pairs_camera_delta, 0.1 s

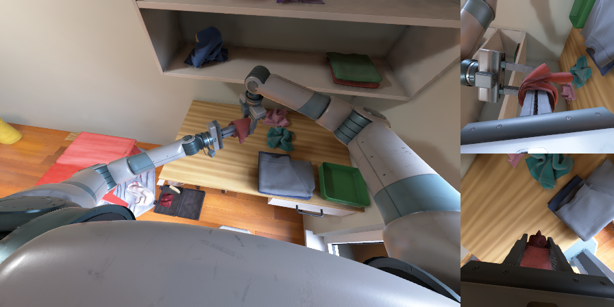R 86 -126 747, -3 47 88, 45 79 -41, 50. L 59 -128 721, 89 -36 27, 8 71 70, 4. Base. Head 10 58. Camera 1643, 0 -53 -85

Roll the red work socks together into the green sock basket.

R: position x=+0 y=+0 z=+0 rotation rx=+0.0 ry=-0.2 rz=+0.1 grip=-2 | L: position x=+0 y=+0 z=+0 rotation rx=-0.1 ry=+0.0 rz=-0.1 grip=-4 | base forward=+0 left=+0 turn_left=+0.0
